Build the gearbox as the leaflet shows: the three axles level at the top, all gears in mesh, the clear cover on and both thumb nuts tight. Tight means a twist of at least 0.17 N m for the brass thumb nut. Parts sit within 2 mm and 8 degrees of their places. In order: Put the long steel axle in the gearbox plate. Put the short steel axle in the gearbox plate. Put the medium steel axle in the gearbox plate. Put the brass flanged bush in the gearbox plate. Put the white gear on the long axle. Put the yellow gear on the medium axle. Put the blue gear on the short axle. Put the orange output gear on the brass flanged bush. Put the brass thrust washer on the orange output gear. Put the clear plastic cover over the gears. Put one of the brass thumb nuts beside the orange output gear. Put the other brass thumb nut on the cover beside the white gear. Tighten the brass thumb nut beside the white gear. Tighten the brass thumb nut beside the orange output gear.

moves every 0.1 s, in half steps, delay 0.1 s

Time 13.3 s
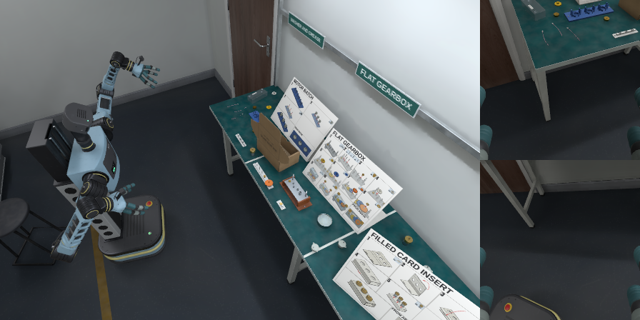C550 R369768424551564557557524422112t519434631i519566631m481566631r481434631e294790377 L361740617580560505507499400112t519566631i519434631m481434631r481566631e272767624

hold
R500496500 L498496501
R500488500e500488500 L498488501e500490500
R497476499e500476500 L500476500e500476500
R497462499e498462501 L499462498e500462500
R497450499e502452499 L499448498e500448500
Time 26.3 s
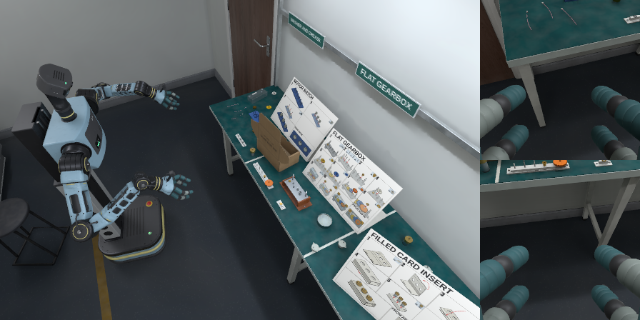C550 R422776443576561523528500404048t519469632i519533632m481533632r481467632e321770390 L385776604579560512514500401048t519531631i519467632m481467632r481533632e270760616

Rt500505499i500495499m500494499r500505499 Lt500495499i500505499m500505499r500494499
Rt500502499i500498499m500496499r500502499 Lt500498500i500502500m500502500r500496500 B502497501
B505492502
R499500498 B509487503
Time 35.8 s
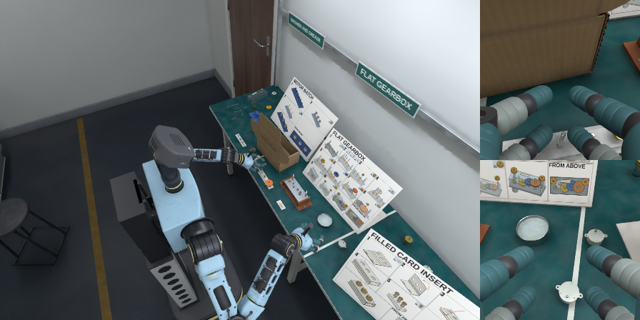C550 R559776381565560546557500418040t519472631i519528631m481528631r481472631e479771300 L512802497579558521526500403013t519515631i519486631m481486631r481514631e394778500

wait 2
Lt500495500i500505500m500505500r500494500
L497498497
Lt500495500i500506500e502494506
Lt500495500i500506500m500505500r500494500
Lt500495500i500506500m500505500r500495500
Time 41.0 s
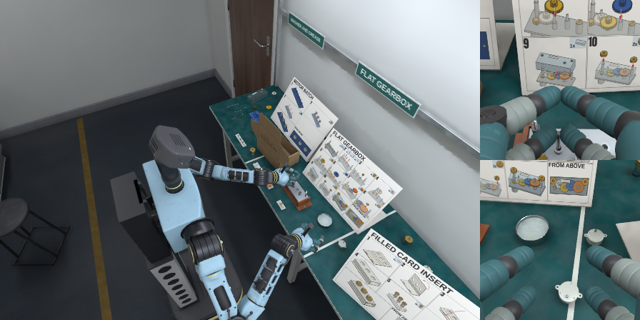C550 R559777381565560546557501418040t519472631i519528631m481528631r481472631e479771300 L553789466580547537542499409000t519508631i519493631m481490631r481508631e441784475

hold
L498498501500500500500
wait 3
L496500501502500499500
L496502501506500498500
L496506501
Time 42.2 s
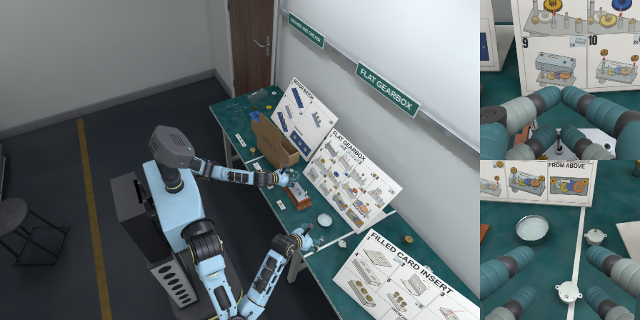C550 R559777381565560546557501418040t519472631i519528631m481528631r481472631e479771300 L553791466581546537542500409000t519508631i519493631m481490631r481508631e440784475

hold
hold
L496502501
L496506501
hold
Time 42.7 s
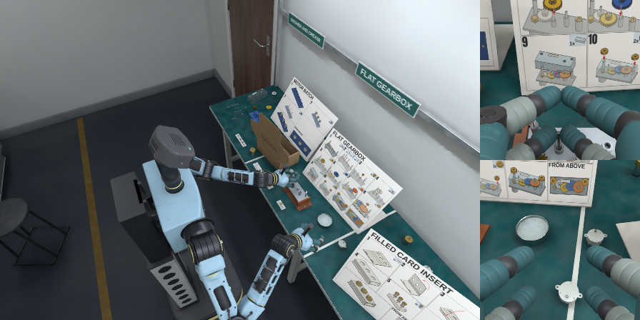C550 R559777381565560546557501418040t519472631i519528631m481528631r481472631e479771300 L553791466581546537542501409000t519508631i519493631m481490631r481508631e440784475

hold
hold
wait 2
Lt500501500i500499500m500501500r500500499
Lt500504500i500495500m500498500r500504499
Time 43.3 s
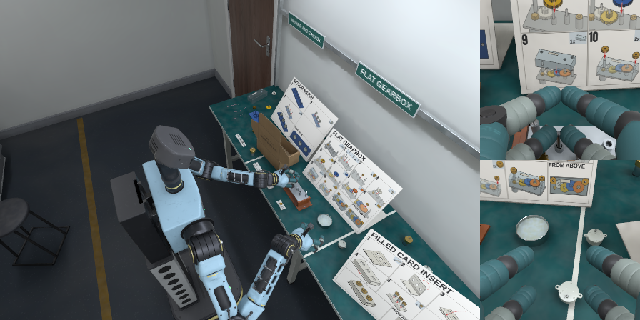C550 R559777381565560546557501418040t519472631i519528631m481528631r481472631e479771300 L553792466581546537542501409000t519508631i519493631m481490631r481508631e440785475

Lt500506500i500493500m500496500r500506500
Li500493500m500495500r500506500
Lm500497500
Lr500502500
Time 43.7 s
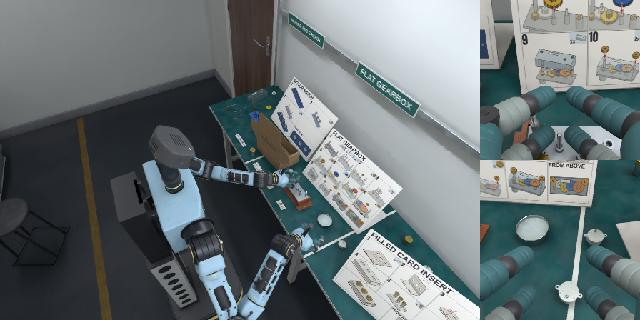C550 R559777381565560546557501418040t519472631i519528631m481528631r481472631e479771300 L553792466581546537542501409009t519513631i519488631m481487631r481513631e440785475

hold
L498498501
L498492501
L498484501
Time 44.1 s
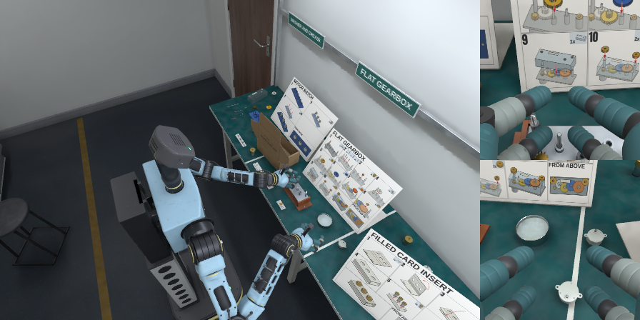C550 R559777381565560546557501418040t519472631i519528631m481528631r481472631e479771300 L553792466581546537542501409012t519514631i519485631m481486631r481514631e440785475

L498468501
L494454500
L473434502e502492514
L445422507498502501500e488496527
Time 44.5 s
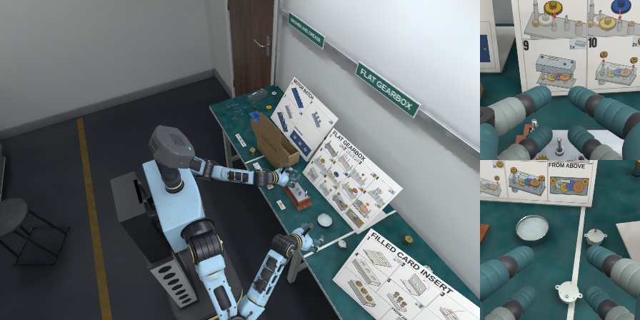C550 R559777381565560546557501418040t519472631i519528631m481528631r481472631e479771300 L552787466581546537542501409012t519514631i519485631m481486631r481514631e441784475

L407432525497506503500
L376452545496508508500
L357482566497512509500
L352504584497512511500e360500588
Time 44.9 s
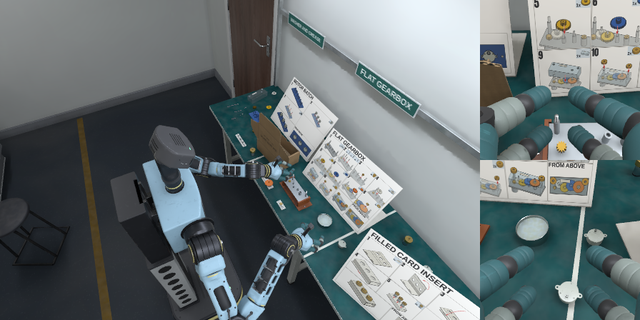C550 R559777381565560546557501418040t519472631i519528631m481528631r481472631e478770300 L539777469581548534539499408012t519514631i519485631m481486631r481514631e430785483

L357526598497512511500e341482594
L365540605497512511500e329460596
L379554614497514511500
L398566616497514511500
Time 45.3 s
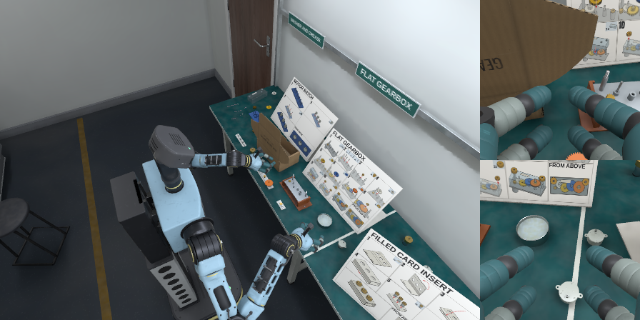C550 R559776381565560546557501418040t519472631i519528631m481528631r481472631e478770300 L519781482580552528533499406012t519514631i519485631m481486631r481514631e412784494

L437580612497512511500
L475590600499508509500
L497588570498506507500
L502580541e487496498
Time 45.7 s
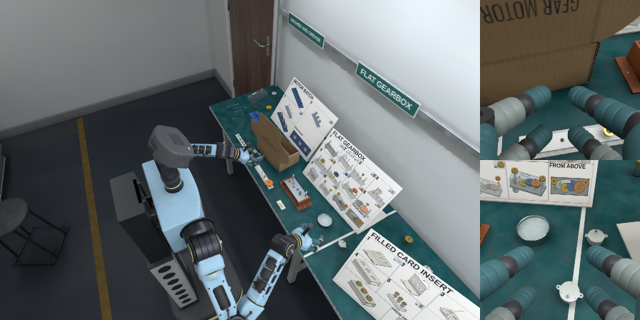C550 R559776381566560546557500418040t519472631i519528631m481528631r481472631e479771300 L508792499579557522527500404012t519514631i519485631m481486631r481515631e391773504

L499562517e493506492
L497546505e497508490
Le498508492
L497514499
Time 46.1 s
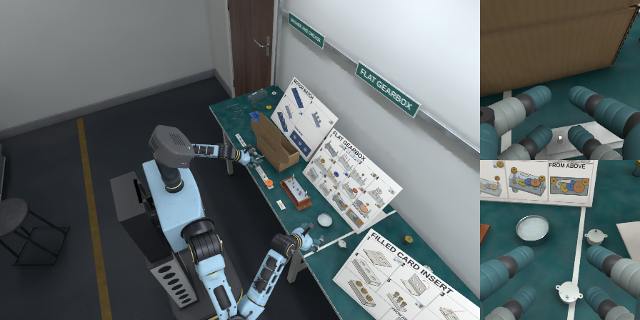C550 R559776381565560546557500418040t519472631i519528631m481528631r481472631e479770300 L508803504578559520525499403012t519514631i519485631m481486631r481515631e389773503

hold
hold
hold
hold
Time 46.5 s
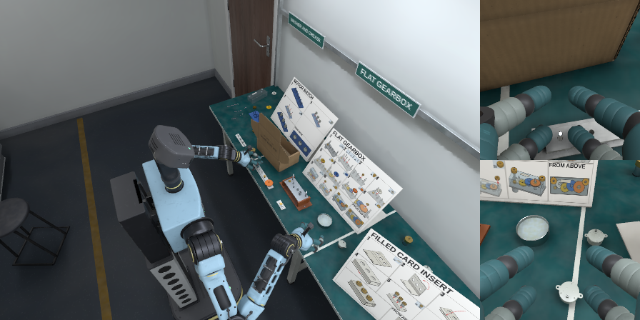C550 R559776381565560546557500418040t519472631i519528631m481528631r481472631e479770300 L508805504578559520525500403012t519514631i519485631m481486631r481515631e389774503

L498498501
Lt500496500i500504500m500504500r500496500
L496498499
L493498498m500504500r500496500
Lt500496500i500504500m500505500r500495500
Lt500496500i500504500
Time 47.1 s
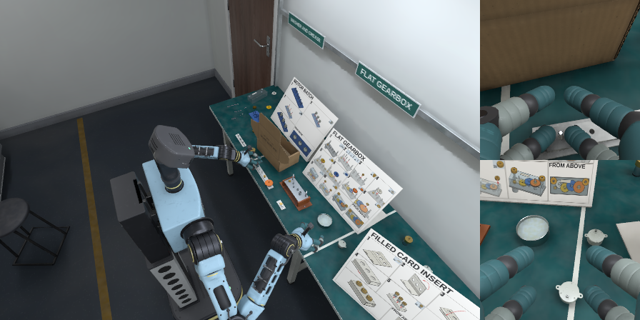C550 R559776381565560546557500418040t519472631i519528631m481528631r481472631e479770300 L508805504578559520525500403005t519510631i519489631m481489631r481511631e389774503

Li500504500m500505500r500495500
Lt500496500i500504500m500504500r500495500
Li500504500m500501500r500499500
Lt500500499i500501499m500502499r500498499
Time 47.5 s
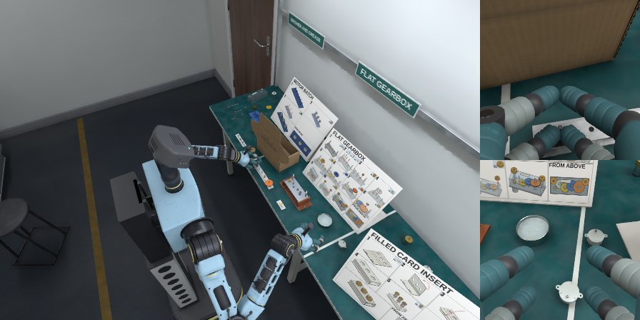C550 R559776381565560546557500418040t519472631i519528631m481528631r481472631e479770300 L507805504578559520525500403000t519507631i519492631m481493631r481507631e388774503

Li500501499
hold
L499498498t500499500
Lt500499500r500498499
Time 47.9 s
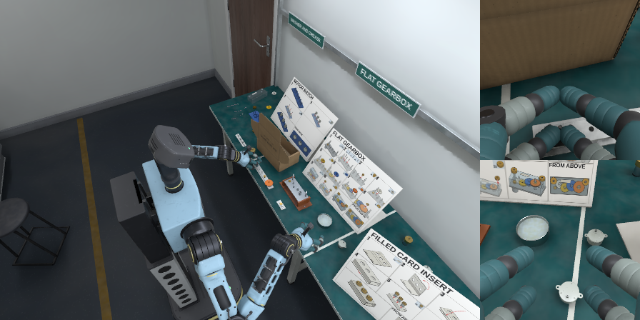C550 R559776381565560546557500418040t519472631i519528631m481528631r481472631e479770300 L507805504578559520525500403000t519507630i519492631m481493631r481507631e388774503

hold
hold
hold
hold
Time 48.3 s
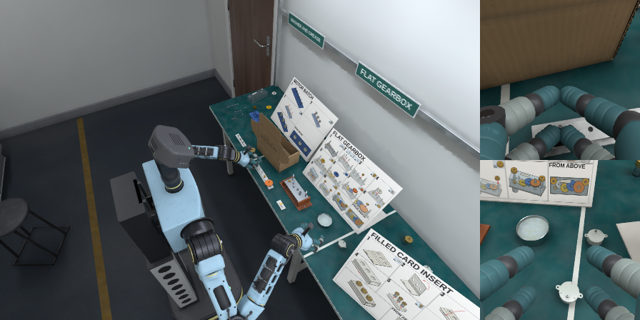C550 R559776381565560546557500418040t519472631i519528631m481528631r481472631e479770300 L507805504578559520525500403000t519507630i519492631m481493631r481507631e388774503

hold
hold
Lt500501500i500500499m500500499r500500499
Lt500504500i500497500m500496500r500504500
Lt500507500i500494500m500493500r500507500
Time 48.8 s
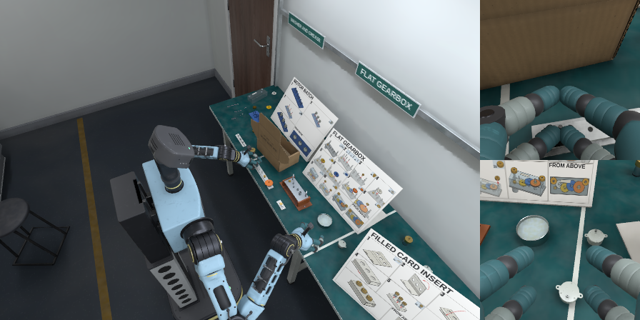C550 R559776381565560546557500418040t519472631i519528631m481528631r481472631e479770300 L507805504578559520525500403000t519507630i519492631m481494631r481507631e388774503

Lt500506501i500494501m500493501
Lm500495500
hold
hold
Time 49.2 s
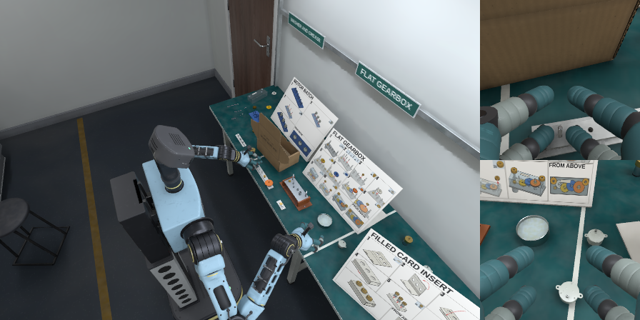C550 R559776381565560546557500418040t519472631i519528631m481528631r481472631e479770300 L507805504578559520525500403010t519514631i519487631m481487631r481513631e388774503

L504498501
L507498502
hold
hold
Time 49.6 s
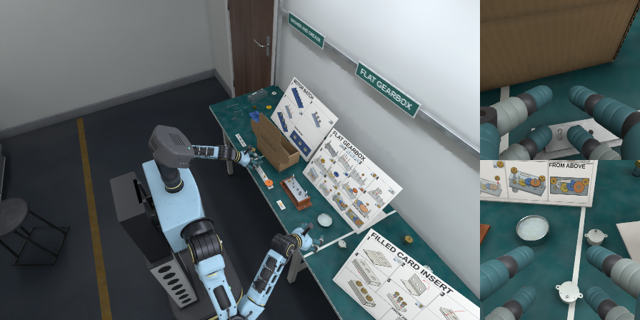C550 R559776381565560546557500418040t519472631i519528631m481528631r481472631e479770300 L508805504578559520525500403011t519514631i519486631m481486631r481514631e389774503

hold
hold
L500500500t500494500i500505500m500504500r500496500
hold
Lt500494499i500505499m500504500r500496500
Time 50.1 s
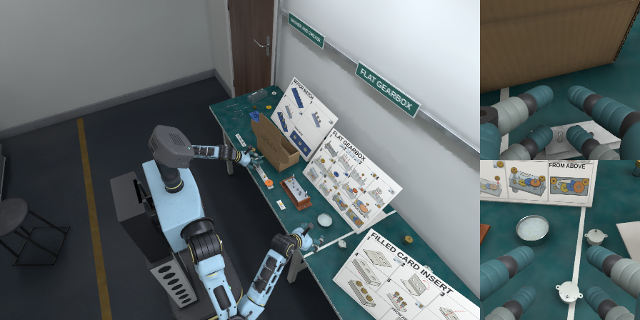C550 R559776381565560546557500418040t519472631i519528631m481528631r481472631e479770300 L508805504578559520525500403007t519511632i519488631m481487631r481512631e389774503

Lt500494499i500506499m500504500r500495500
Li500505500m500504500
Lt500497500m500504500r500495500
Lt500499499i500502499m500502499r500498499
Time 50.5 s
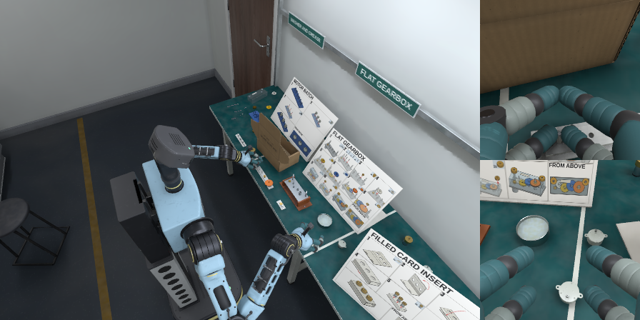C550 R559776381565560546557500418040t519472631i519528631m481528631r481472631e479770300 L509805504578559520525500403000t519506631i519492631m481491631r481509631e390774503

Lt500499499
hold
hold
hold
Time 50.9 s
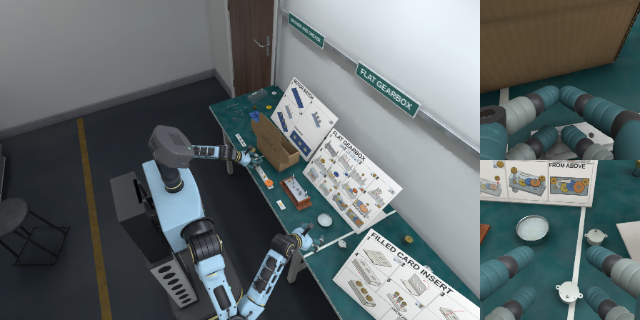C550 R559776381565560546557500418040t519472631i519528631m481528631r481472631e479770300 L509805504578559520525500403000t519506631i519492631m481491631r481508631e390774503

L497494499
L497488499
L497476499
L497464497
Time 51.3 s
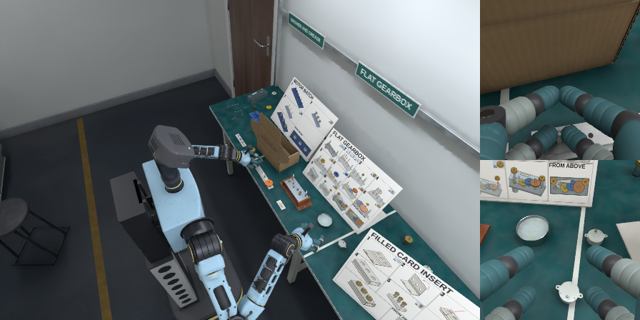C550 R559776381565560546557500418040t519472631i519528631m481528631r481472631e479770300 L509804504578559520525500403000t519506631i519492631m481491631r481508631e390774503

L495444483502502499500e503486516
L494428462502504499500e509486516
L509414428502510499500e535500510
L529410399500514500500e568520497
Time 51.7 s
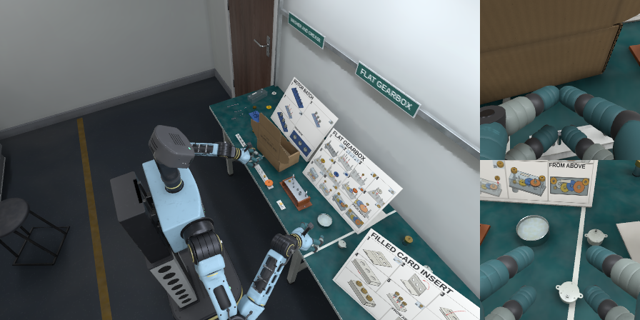C550 R559776381566560546557500418040t519472631i519528631m481528631r481472631e479771300 L508796501579558520524500403000t519506631i519492631m481491631r481508631e390772505

L554418378500520500500e606538483
L577428371500522500500e631542471
L595440369500524500500e649536459
L608452372500526500500e655524451
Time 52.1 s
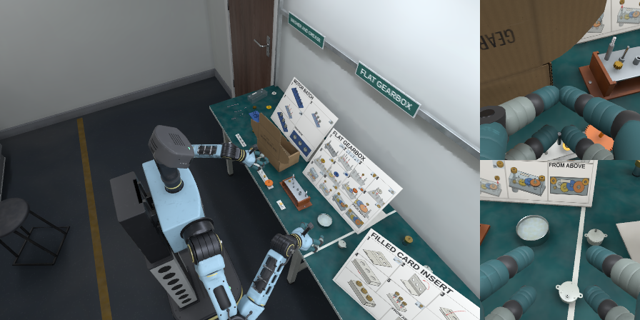C550 R559776381566560546557500418040t519472631i519528631m481528631r481472631e479771300 L517784483580559513515500401000t519506631i519492631m481491631r481508631e403777503

L618466377500526500500e652512444
L627478384499526498500e645500440
L637494396499526498500e633488437
L640510412499524498500e619480437
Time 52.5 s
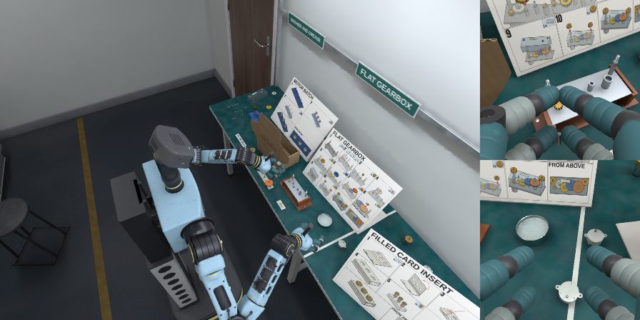C550 R559777381566560546557500418040t519472631i519528631m481528631r481472631e479770300 L536779465581559502502500400000t519506631i519492631m481491631r481508631e427780495

L626532439499520498500e593478448
L601548468499514498500
L563554488
L532550501
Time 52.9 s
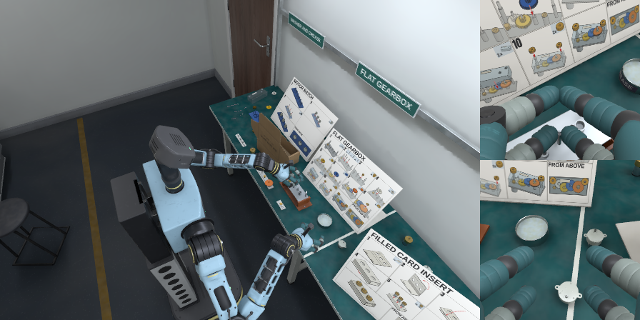C550 R559777381565560546557501418040t519472631i519528631m481528631r481472631e479771300 L557785455580559494492501400000t519506631i519492631m481491631r481508631e445776485

L509534503
hold
hold
hold
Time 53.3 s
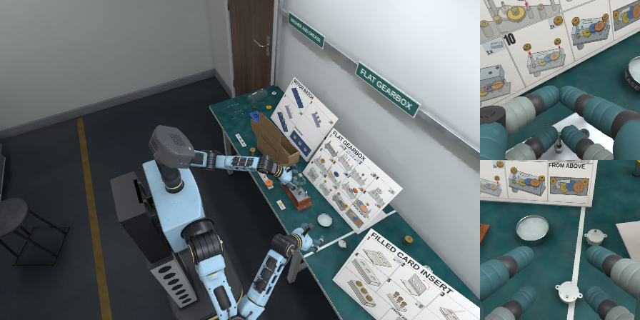C550 R559776381566560546557501418040t519472631i519528631m481528631r481472631e479771300 L558789455581559493491500400000t519506631i519492631m481491631r481508631e445777484

hold
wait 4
L497500503
hold
hold
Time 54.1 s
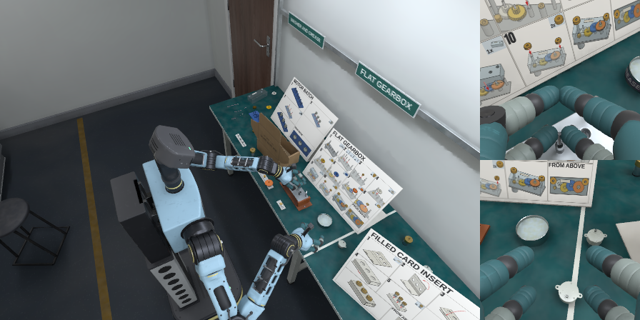C550 R559777381565560546557501418040t519472631i519528631m481528631r481472631e479771300 L558789455581559493491500400000t519506631i519492631m481491631r481508631e444777484

L496498501
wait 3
L494500500500500492500
L492504500500500481500
L489506499500500475500
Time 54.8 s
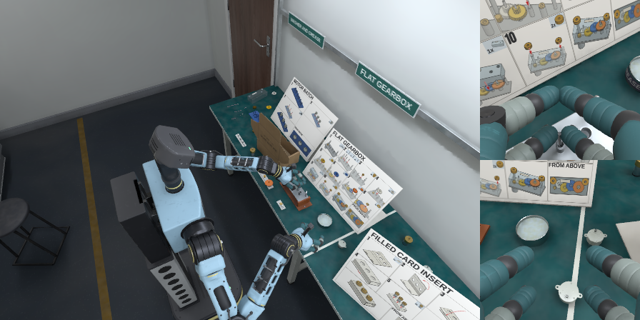C550 R559777381565560546557501418040t519472631i519528631m481528631r481472631e479771300 L558789455582557493491500400000t519506631i519492631m481491631r481508631e443778485

L487506500500500473500
L489506499500500479500
L494508500
hold
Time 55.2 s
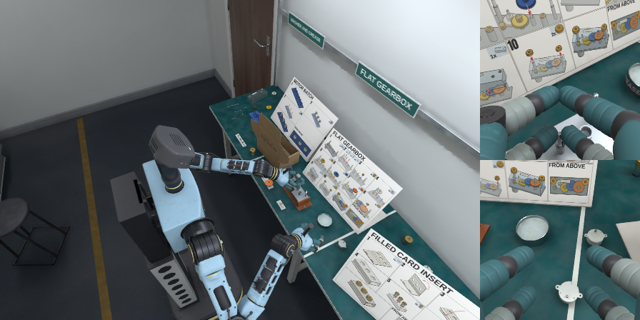C550 R559776381565560546557501418040t519472631i519528631m481528631r481472631e479771300 L557790455588546493492502400000t519506631i519492631m481491631r481508631e438782484

L498504501
hold
hold
hold
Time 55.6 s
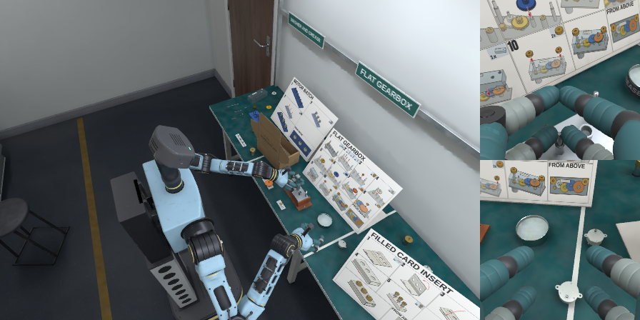C550 R559777381565560546557501418040t519472631i519528631m481528631r481472631e479771300 L557791455589545493492502400000t519506631i519492631m481491631r481508631e437782484

hold
L498502501
L498506501
hold
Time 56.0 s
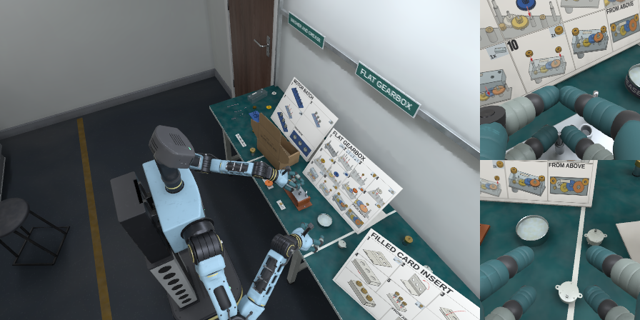C550 R559777381565560546557501418040t519472631i519528631m481528631r481472631e479771300 L557791455589545493492502400000t519506631i519492631m481491631r481508631e437782484

hold
hold
hold
Lt500500499i500501499r500499499
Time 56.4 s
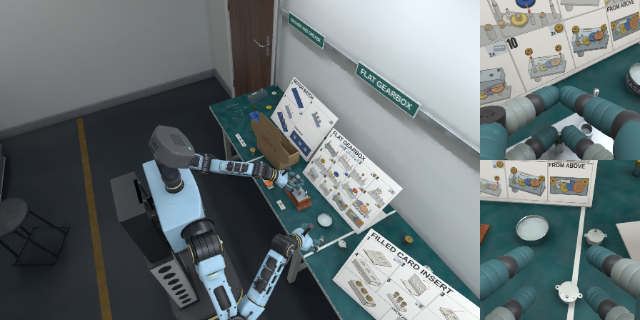C550 R559777381565560546557501418040t519472631i519528631m481528631r481472631e479771300 L557792455589545493492502400000t519506631i519492631m481491631r481508631e437782484

Lt500503500i500498500m500499500r500502500
Lt500507500i500495500m500496500r500505500
Lt500507500i500494500m500495500r500505500
Lt500505500
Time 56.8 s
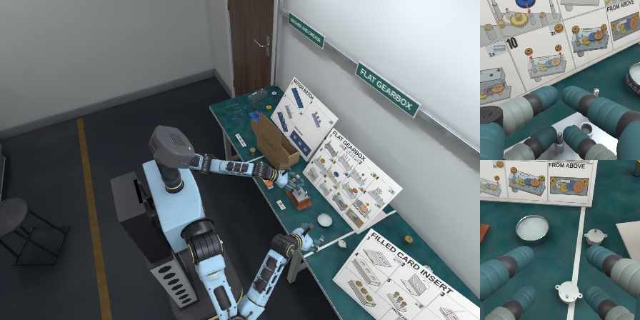C550 R559777381565560546557501418040t519472631i519528631m481528631r481472631e479771300 L557792455589545493492502400004t519511631i519490631m481489631r481511631e437782484

hold
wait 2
L496494501
L496488501
L496478501
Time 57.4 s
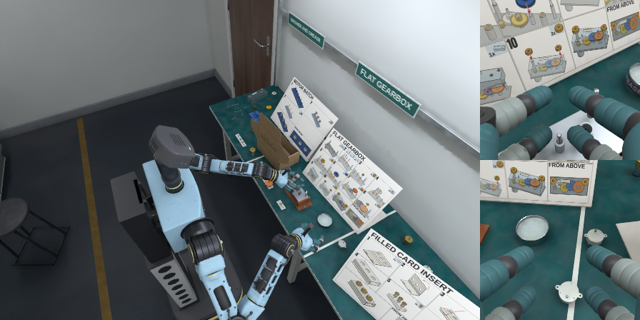C550 R559777381565560546557501418040t519472631i519528631m481528631r481472631e479771300 L557792455589545493492502400011t519514631i519486631m481486631r481514631e437782484

L498466501
L487448500e509488514
L469428501500498500500e502488520
L434424510499494503500e480494529
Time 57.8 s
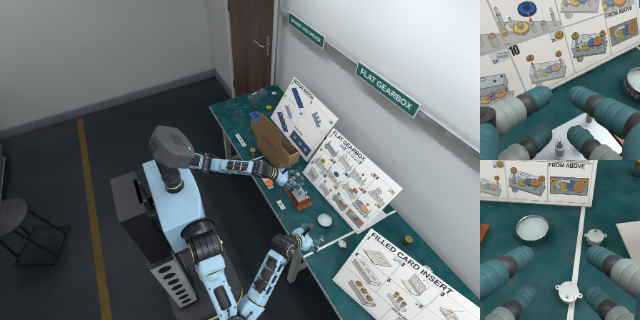C550 R559777381565560546557501418040t519472631i519528631m481528631r481472631e479771300 L556787455589545493492502400011t519514631i519486631m481486631r481514631e438782484

L396436524500490506500e449502537
L368462546499486509500e420508544
L357488564499482511500e397508551
L358510580498480513500e381502554
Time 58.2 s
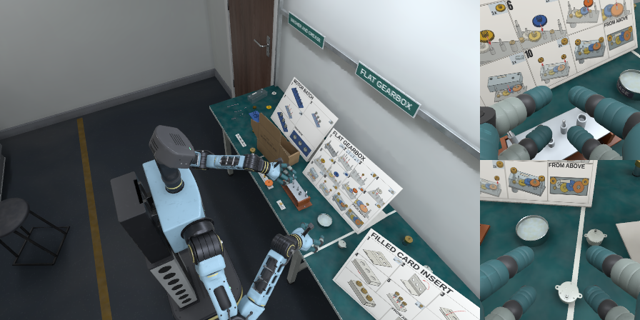C550 R559776381565560546557501418040t519472631i519528631m481528631r481472631e478770300 L544777458588547497496501400012t519514631i519486631m481486631r481514631e432782490

L364530593498478515500e370490553
L376546604498478515500e365478551
L391562612500478513500e366464548
L422576611500480513500e388464537
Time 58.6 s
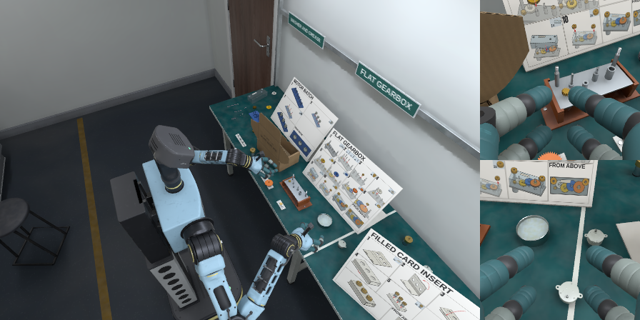C550 R559776381565560546557501418040t519472631i519528631m481528631r481472631e479770300 L522780471585553506507500400012t519514631i519486631m481486631r481514631e412781498

L463588602499484511500
L494592580499488509500
L505586551
L501570525
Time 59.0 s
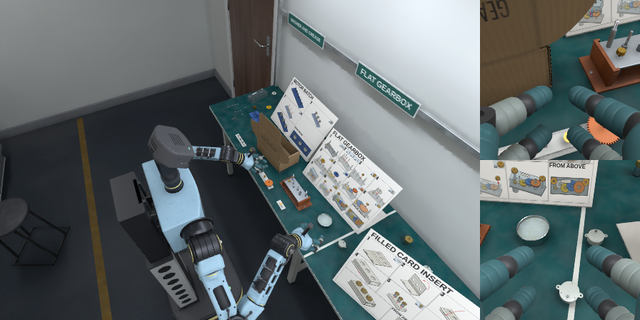C550 R559776381565560546557501418040t519472631i519528631m481528631r481472631e479770300 L514795489580558513516500401012t519514631i519486631m481486631r481514631e397777502

L499552509
L496534501
hold
L498508501
